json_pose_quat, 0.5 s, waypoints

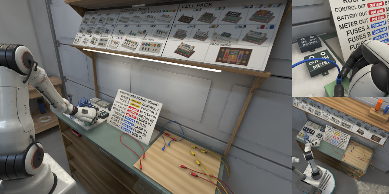R 545 270 50, 42 35 -84, 66 -75 2, 5, tips 24 47 154, 25 86 156, 9 62 99, -14 58 87, -31 56 79. Base. Camera 11 -547 662, 78 48 -40, 55 -83 6
{"arm": {"position": [0.545, 0.270, 0.050], "rotation": [0.092, -0.897, -0.339, -0.270], "gripper": 0.005, "thumb": [0.024, 0.047, 0.154], "index": [0.025, 0.086, 0.156], "middle": [0.009, 0.062, 0.099], "ring": [-0.014, 0.058, 0.087], "little": [-0.031, 0.056, 0.079]}, "base": [0.000, 0.000, 0.000]}

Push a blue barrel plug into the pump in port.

{"arm": {"position": [0.548, 0.272, 0.078], "index": [0.025, 0.085, 0.156], "middle": [0.009, 0.062, 0.105], "ring": [-0.015, 0.056, 0.093], "little": [-0.030, 0.056, 0.084]}}
